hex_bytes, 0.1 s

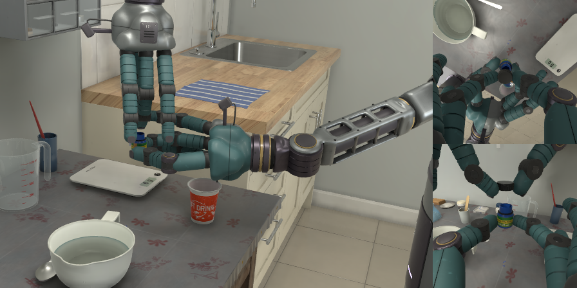R -127 447 1157, -100 4 3, 3 -1 100, 26, tips 0 -28 231, 37 124 232, 0 26 235, -37 124 232. L -140 367 1159, -1 100 -4, -28 3 96, 24, tips 0 28 231, 37 -125 232, 0 -24 234, -37 -125 232. Camera 641, 2 34 94, 100 -7 0

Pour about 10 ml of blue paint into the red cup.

7FD83F77787B77D7C6F2F800800800800800800800800800800800800800800800800800800F3A800800800800800800800800800800800800
